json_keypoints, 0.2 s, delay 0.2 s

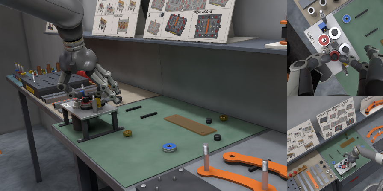R 535 15 120, 24 16 -96, 55 -83 0, 20, tips 0 -24 158, 30 97 175, 0 19 161, -30 103 173. Base. Camera -132 -750 388, 76 60 -27, 60 -80 -9
{"arm": {"points": [505.9, -4.6, 234.8, 523.9, 31.7, 120.1, 546.0, -1.7, 119.9], "thumb": [0.0, -23.9, 158.5], "index": [30.3, 97.4, 174.6], "middle": [0.0, 19.5, 160.7], "ring": [-30.3, 102.9, 173.2]}, "base": [0.0, 0.0, 0.000]}

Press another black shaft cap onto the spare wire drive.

{"arm": {"points": [508.0, -10.1, 244.2, 526.6, 25.9, 129.5, 548.1, -7.6, 129.3], "thumb": [0.0, -23.5, 158.5], "index": [30.3, 123.3, 158.2], "middle": [0.0, 20.3, 160.7], "ring": [-30.3, 123.3, 158.5]}, "base": [0.0, 0.2, 0.000]}
